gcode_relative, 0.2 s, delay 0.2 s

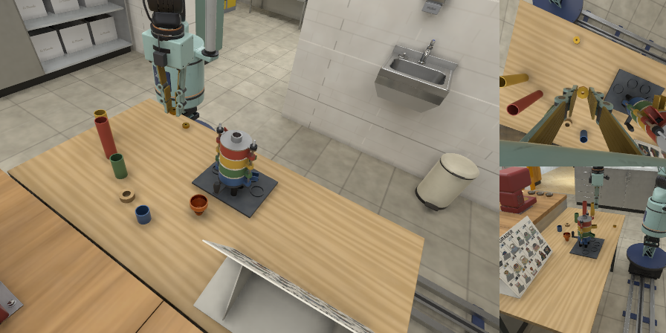R 547 505 226, 0 -2 -100, -26 97 -1, 29. Base. Camera 1126 1112 774, -64 -32 -70, -54 83 11

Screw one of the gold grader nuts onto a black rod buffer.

G91 G1 X2.4 Y46.2 Z28.3 A0.2 B0.0 C3.7 S17.9
